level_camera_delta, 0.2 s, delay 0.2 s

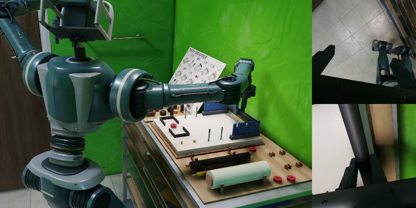R 386 540 1282, 0 100 0, 95 0 32, 25. L -447 312 1570, 0 100 0, 86 0 -51, 110. Base. Camera 640, 1 37 93, 100 -3 0

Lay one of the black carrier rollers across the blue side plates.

R500500500500500500515 L500500500 B500500500
